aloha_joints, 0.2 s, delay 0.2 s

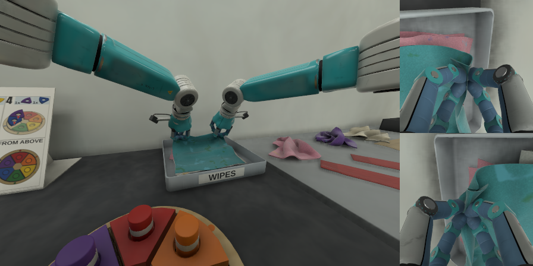R joints 82 27 -78 53 65 -48 -96, 724 -119 83, 61 14 -78, -69 57 -45, 4, tips 0 -12 121, 5 0 120, 0 6 121, -6 0 120. L joints 96 10 -100 44 -109 58 124, 691 43 85, 62 14 -78, 38 81 45, 4, tips 0 10 120, 8 0 120, 0 -8 120, -9 0 120. Torso joints 400. Base. Camera 171 -6 240, 96 -6 -27, -7 -100 0
[1.669, 0.174, -1.743, 0.760, -1.910, 1.017, 2.162, 0.03, 0.000, 0.010, 0.120, 0.008, 0.000, 0.120, 0.000, -0.008, 0.120, -0.009, 0.000, 0.120, 1.440, 0.475, -1.355, 0.917, 1.135, -0.842, -1.676, 0.03, 0.000, -0.012, 0.121, 0.005, 0.000, 0.120, 0.000, 0.006, 0.121, -0.006, 0.000, 0.120, 0.400, 0.000, 0.000, 0.000]

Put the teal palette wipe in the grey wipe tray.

[1.660, 0.195, -1.743, 0.834, -1.904, 1.040, 2.205, 0.00, 0.000, 0.000, 0.114, -0.008, 0.000, 0.109, 0.000, 0.009, 0.109, 0.009, 0.000, 0.109, 1.418, 0.513, -1.364, 1.003, 1.124, -0.874, -1.635, 0.00, 0.000, 0.000, 0.114, -0.010, 0.000, 0.109, 0.000, -0.013, 0.108, 0.011, 0.000, 0.108, 0.400, 0.000, 0.000, 0.000]
